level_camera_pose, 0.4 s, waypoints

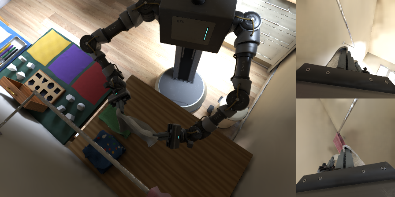R -195 803 260, 22 -38 -90, -90 28 -34, 3. L -29 811 138, -85 -51 -12, 11 -40 91, 3. Base. Camera 1949, -7 93 37, 100 8 0
R451701315522462410410528466003 L493703285415449488511460591003 B500500500

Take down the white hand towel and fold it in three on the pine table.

R452700316522462410410527466003 L493702285415449488511460591003
